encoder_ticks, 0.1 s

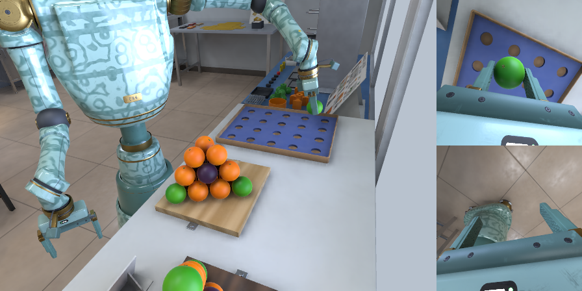R joints 5 -1 8 85 32 -105 25, 360 -282 767, 0 0 -100, 0 -100 0, 110. L joints 51 82 -77 90 85 -65 80, 380 581 948, 16 21 -97, 71 -70 -3, 53. Torso joints 451. Base. Camera 1024 -159 1385, -75 39 -53, 49 87 -6
2101,2041,2141,3015,2415,853,2332,110,2626,2984,1171,3075,3018,1313,2962,53,451,0,0,2048

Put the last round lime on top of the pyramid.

2101,2041,2142,3016,2416,852,2333,110,2674,2974,1170,3175,3037,1207,3005,51,451,0,0,2048
